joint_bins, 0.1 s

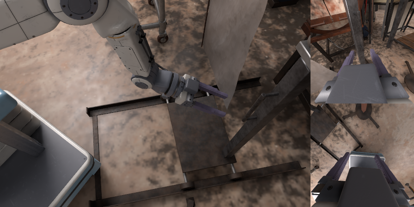R joints -42 31 104 0 45 42, 600 106 764, 0 0 -100, 0 -100 0, 80. L joints 55 74 96 -37 -60 5, 727 607 617, 87 34 -36, 36 -93 -2, 50. Torso joints 526. Camera 755 274 1186, -30 35 -88, 82 57 -5

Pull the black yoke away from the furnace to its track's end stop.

128 128 128 128 128 128 255 127 128 126 129 129 129 160 128
